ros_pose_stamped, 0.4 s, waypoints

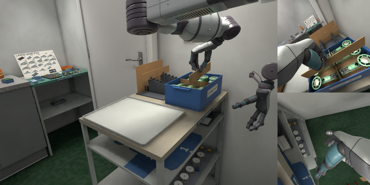R 302 -120 789, 39 72 -58, -41 -42 -81, 119, tips 21 -14 152, 30 130 154, 6 130 155. L 542 -72 1014, 10 -1 -99, -97 -24 -10, 0, tips 22 -50 152, 32 -67 154, 10 -67 153. Base. Camera -59 763 1237, 78 -53 -33, -58 -81 -7
right_pose: {position: {x: 0.3021, y: -0.1202, z: 0.7886}, orientation: {x: -0.840, y: 0.286, z: -0.075, w: 0.455}}
right_gripper: {position: 0.1190}
right_thumb: {thumb_x: 0.0213, thumb_y: -0.0136, thumb_z: 0.1519}
right_index: {index_x: 0.0299, index_y: 0.1296, index_z: 0.1536}
right_middle: {middle_x: 0.0057, middle_y: 0.1303, middle_z: 0.1545}
left_pose: {position: {x: 0.5418, y: -0.0723, z: 1.0136}, orientation: {x: -0.787, y: 0.615, z: -0.042, w: 0.028}}
left_gripper: {position: 0.0000}
left_thumb: {thumb_x: 0.0216, thumb_y: -0.0501, thumb_z: 0.1525}
left_index: {index_x: 0.0322, index_y: -0.0674, index_z: 0.1539}
left_middle: {middle_x: 0.0095, middle_y: -0.0669, middle_z: 0.1535}
base: {forward: 0.0000, left: 0.0000, turn_left: 0.000}

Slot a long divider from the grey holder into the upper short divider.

right_pose: {position: {x: 0.3021, y: -0.1201, z: 0.7889}, orientation: {x: -0.840, y: 0.286, z: -0.075, w: 0.455}}
right_thumb: {thumb_x: 0.0212, thumb_y: -0.0135, thumb_z: 0.1519}
right_index: {index_x: 0.0300, index_y: 0.1295, index_z: 0.1536}
right_middle: {middle_x: 0.0057, middle_y: 0.1302, middle_z: 0.1545}
left_pose: {position: {x: 0.5400, y: -0.0738, z: 0.9963}, orientation: {x: -0.776, y: 0.628, z: -0.040, w: 0.042}}
left_thumb: {thumb_x: 0.0255, thumb_y: -0.0820, thumb_z: 0.1372}
left_index: {index_x: 0.0297, index_y: -0.0516, index_z: 0.1471}
left_middle: {middle_x: 0.0074, middle_y: -0.0519, middle_z: 0.1458}
base: {forward: -0.0001, left: 0.0001, turn_left: 0.000}
